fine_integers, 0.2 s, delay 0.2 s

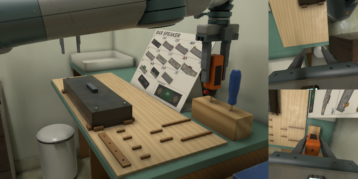R 747 -378 953, 0 0 -100, 99 -15 0, 58. L 574 411 952, 0 0 -100, -99 14 0, 70. Base. Camera 97 -878 1167, 54 78 -31, 82 -57 -1
74674,-37793,95338,-23748,-20511,49,5770,57436,41077,95194,20577,-23723,75,7004,0,0,0

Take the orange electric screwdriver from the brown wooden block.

74665,-37771,95292,-23721,-20670,23,2470,57448,41085,95181,20580,-23727,65,7004,2,2,-2
